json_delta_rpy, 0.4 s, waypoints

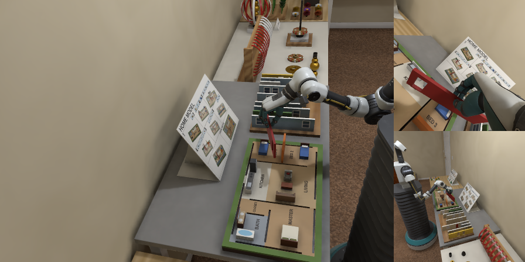R 462 -304 202, 11 -1 -99, 99 -3 11, 3, tips 16 39 124, 25 56 126, 7 57 126, -9 40 60, -21 39 55. Base. Camera 634 797 1078, 9 -78 -62, -99 -2 -12

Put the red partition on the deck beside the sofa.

{"arm": {"position": {"x": 33.5, "y": 105.0, "z": 0.5}, "rotation": {"roll": 0.0, "pitch": 0.2, "yaw": 26.8}, "grip": 0.00, "thumb": {"thumb_x": 2.4, "thumb_y": 19.5, "thumb_z": -7.9}, "index": {"index_x": -3.0, "index_y": -8.9, "index_z": -4.0}, "middle": {"middle_x": -1.3, "middle_y": -8.3, "middle_z": -4.3}, "ring": {"ring_x": -0.2, "ring_y": 0.2, "ring_z": 0.5}, "little": {"little_x": 0.5, "little_y": 0.0, "little_z": 0.0}}, "base": {"forward": -0.1, "left": 0.0, "turn_left": 0.0}}
